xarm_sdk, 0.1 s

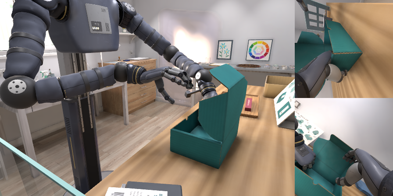R 518 -43 1034, 71 12 -69, 68 12 72, 68, tips 15 5 124, 21 88 126, 4 88 125, -12 88 122, -27 90 109. L 623 116 874, 61 3 -80, -1 100 3, 3, tips 13 -39 122, 22 -57 124, 3 -58 124, -12 -59 121, -27 -59 110. Base. Camera 755 -585 1195, -54 79 -29, 83 56 -2
right.set_servo_cartesian([518.4, -43.3, 1033.5, 134.0, 0.2, 99.9])
right.set_gripper_position(602)
right.move_thumb(14.8, 5.2, 124.3)
right.move_index(20.7, 88.3, 125.5)
right.move_middle(4.2, 88.0, 125.5)
right.move_ring(-12.5, 88.4, 121.6)
right.move_little(-26.9, 89.6, 109.0)
left.set_servo_cartesian([623.1, 116.1, 873.6, 177.5, 37.3, 179.1])
left.set_gripper_position(30)
left.move_thumb(13.1, -39.5, 122.1)
left.move_index(22.5, -57.3, 123.6)
left.move_middle(3.3, -58.4, 123.7)
left.move_ring(-12.2, -58.8, 120.7)
left.move_little(-27.3, -58.8, 109.6)
base.move(0.0, 0.0, 0.0)

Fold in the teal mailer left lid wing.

right.set_servo_cartesian([523.4, -42.7, 1029.9, 135.2, 0.2, 100.6])
right.set_gripper_position(605)
right.move_thumb(14.9, 5.2, 124.3)
right.move_index(21.2, 88.7, 125.1)
right.move_middle(4.1, 88.7, 124.7)
right.move_ring(-12.5, 88.6, 122.0)
right.move_little(-27.1, 90.7, 109.0)
left.set_servo_cartesian([622.8, 116.8, 861.8, 177.2, 35.7, 178.4])
left.set_gripper_position(0)
left.move_thumb(19.4, -68.2, 107.3)
left.move_index(20.4, -44.1, 117.8)
left.move_middle(4.2, -51.4, 120.6)
left.move_ring(-11.9, -55.3, 119.7)
left.move_little(-27.2, -57.9, 109.4)
base.move(-0.1, 0.0, 0.0)
